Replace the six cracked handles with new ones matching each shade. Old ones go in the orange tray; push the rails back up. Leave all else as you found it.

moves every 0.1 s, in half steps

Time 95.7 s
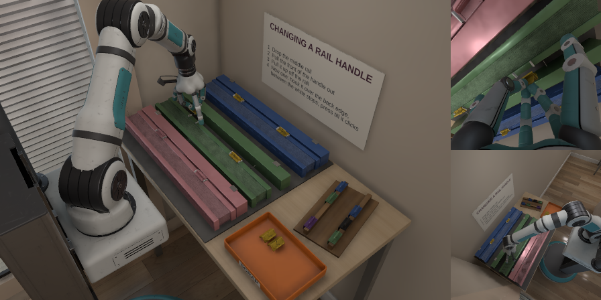C543 R468719540507600505580492559000t500493646i589471645m507506647r496506648l410470644e444598455

hold
R511492473500492500500
R524488446499484498500t501531474m482475475
R537486421497476499500t501531473
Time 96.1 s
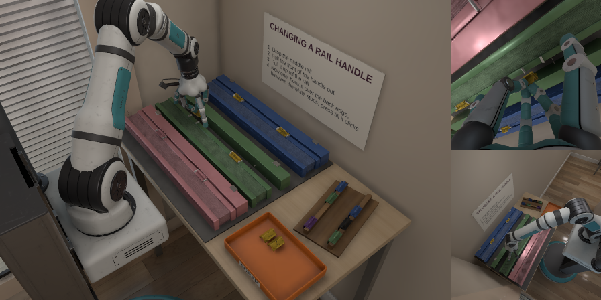C543 R472718533507600505575491566000t500493646i589471645m507506647r496506648l410471645e444595452

R543488409497472499500t501531473r518467467
R546490403497472499500t501531473
R546494403497472499500t501531473
R546494403496470501500t501531473
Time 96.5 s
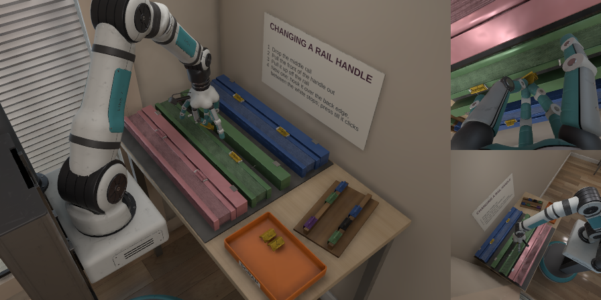C543 R482717513506600505559493580000t500493646i589471645m507506647r496506648l410471645e448587441

R548494402496470501500t502531473
R548496402497472499500t502531473
R548498402497472499500t502532474
R546498403497470499500t500529474m479478475r521475473
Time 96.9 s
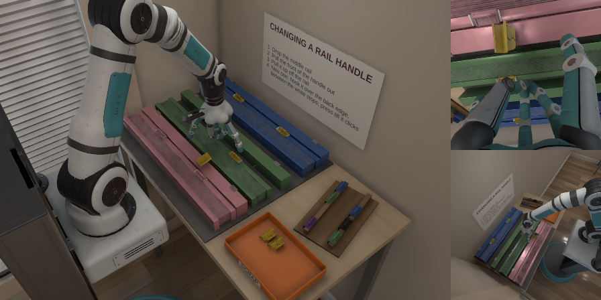C543 R491716494505600504543494590000t500496644i589471645m507503645r495503647l410471645e451581430

R546498403496470501500
R548498402496470501500
R548498402497472499500
R548500402497472499500
